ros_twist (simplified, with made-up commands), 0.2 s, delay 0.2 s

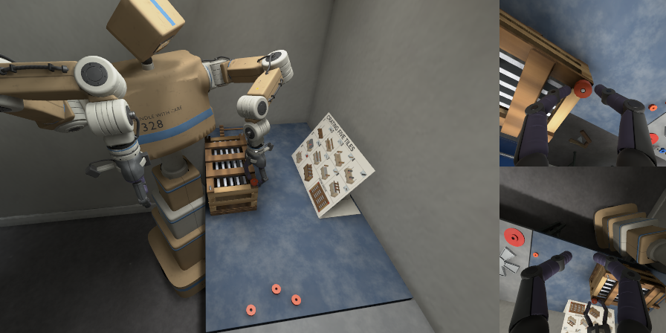R 389 -204 349, 0 0 -100, -97 23 0, 33, tips 0 -25 146, 0 24 146. L 398 172 179, 0 0 -100, 100 10 0, 36, tips 0 27 146, 0 -26 147. Base. Camera 862 -246 821, -56 48 -68, 63 77 2

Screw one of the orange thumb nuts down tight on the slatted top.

right_twist: {linear: {x: 0.000, y: 0.000, z: 0.000}, angular: {x: 0.00, y: 0.00, z: 0.00}}
right_gripper: {position: 0.033}
right_thumb: {thumb_x: 0.000, thumb_y: 0.000, thumb_z: 0.000}
right_index: {index_x: 0.000, index_y: 0.000, index_z: 0.000}
left_twist: {linear: {x: 0.002, y: -0.001, z: 0.001}, angular: {x: 0.00, y: 0.00, z: 2.18}}
left_gripper: {position: 0.036}
left_thumb: {thumb_x: 0.000, thumb_y: 0.000, thumb_z: 0.000}
left_index: {index_x: 0.000, index_y: 0.000, index_z: 0.000}
cmd_vel: {linear: {x: 0.000, y: 0.000}, angular: {z: 0.00}}
